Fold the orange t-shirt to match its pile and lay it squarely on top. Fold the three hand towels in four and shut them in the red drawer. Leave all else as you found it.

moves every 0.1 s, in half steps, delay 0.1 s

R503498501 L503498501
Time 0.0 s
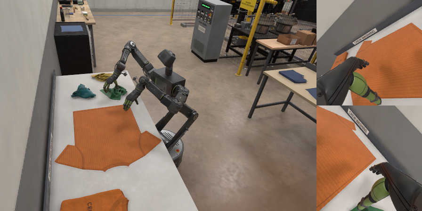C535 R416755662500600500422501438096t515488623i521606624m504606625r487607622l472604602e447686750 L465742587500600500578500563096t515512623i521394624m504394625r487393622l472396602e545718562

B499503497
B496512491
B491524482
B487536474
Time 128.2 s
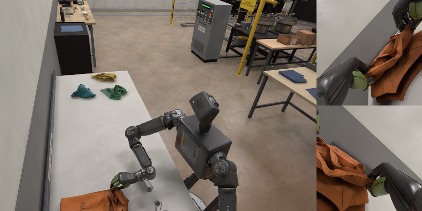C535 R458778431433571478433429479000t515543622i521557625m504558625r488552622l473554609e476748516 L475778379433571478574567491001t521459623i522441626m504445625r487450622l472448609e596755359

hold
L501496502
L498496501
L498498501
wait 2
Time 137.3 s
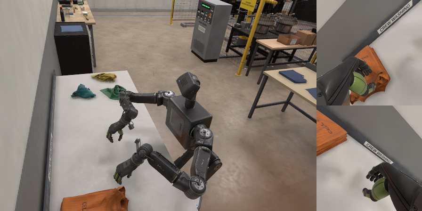C535 R449749505500600500404500472030t515524624i521569625m504569625r488570622l473572610e456720581 L470749435500600500596500528030t515475624i521430625m504431625r488430622l472428609e559724406

B485435495
B485433495
B485433495
B484431495
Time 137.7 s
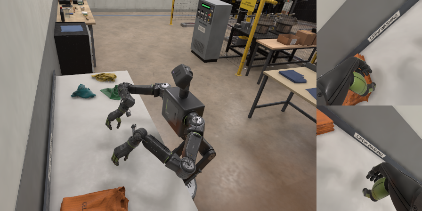C535 R441749535500600500404500474030t515524624i521569625m504569625r488570622l473572610e449720611 L462749465500600500596500526030t515475624i521430625m504431625r488430622l472428609e551724433

B484429495
B484428495
B483427495
B483427495
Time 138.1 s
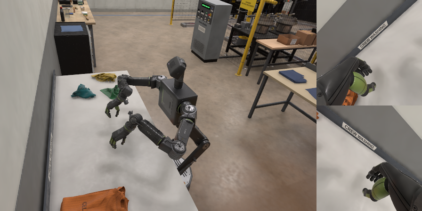C535 R434749567500600500403500475030t515524624i521569625m504569625r488570622l473572610e443720643 L454749497500600500597500525030t515475624i521430625m504431625r488430622l472428609e542724464

B483426495
B484427495
B484428495
B483428495
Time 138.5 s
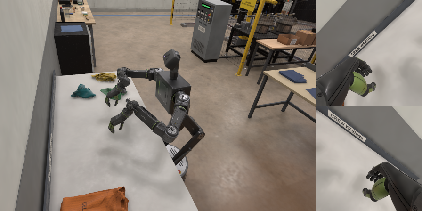C535 R428749597500600500403500476030t515524624i521569625m504569625r488570622l473572610e438720676 L447749527500600500597500524030t515475624i521430625m504431625r488430622l472428609e534724496

B483428495
B484429495
B485431495
B485433495
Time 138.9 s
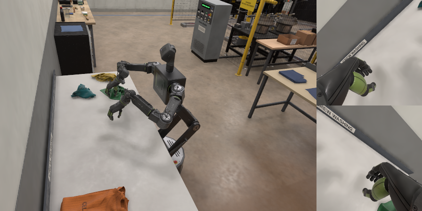C535 R422749630500600500403500478030t515524624i521569625m504569625r488570622l473572610e432720709 L439749559500600500598500522030t515475624i521430625m504431625r488430622l472428609e526724528

B485434495
B486437495
B486439496
B486441496
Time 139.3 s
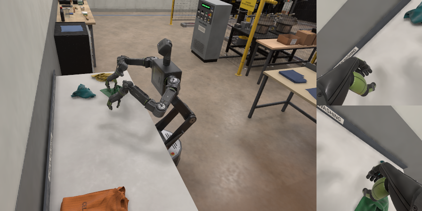C535 R415749664500600500402500479030t515524624i521569625m504569625r488570622l473572610e428720740 L432749593500600500598500520030t515475624i521430625m504431625r488430622l472428609e519724557

B487444496
L503498501 B488447496
B489450497
B490453497
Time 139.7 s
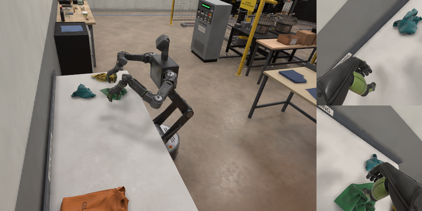C535 R411749690500600500402500480030t515524624i521569625m504569625r488570622l473572610e425720766 L427749619500600500598500519030t515475624i521430625m504431625r488430622l472428609e513724582

B491457497
B491461497
B491464497
B493468498
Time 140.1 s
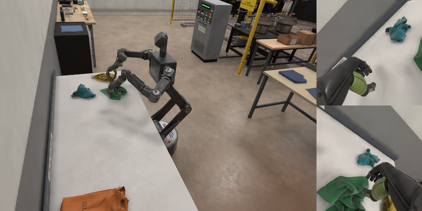C535 R408749709500600500402500481030t515524624i521569625m504569625r488570622l473572610e422720786 L423749638500600500598500519030t515475624i521430625m504431625r488430622l472428609e509724601

B494472498
B495477498
B496481498
B497485499
